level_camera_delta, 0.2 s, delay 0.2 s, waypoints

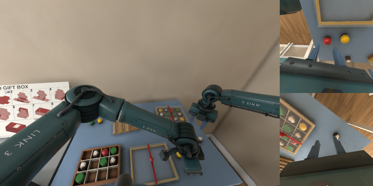R 309 428 330, 1 100 0, 80 -1 -60, 44. L 208 454 155, 36 93 -4, 11 0 99, 44. Base. Camera 518, 0 55 83, 100 0 0

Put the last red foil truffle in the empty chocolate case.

R500500500500500500500 L501500500500501500500 B499500500
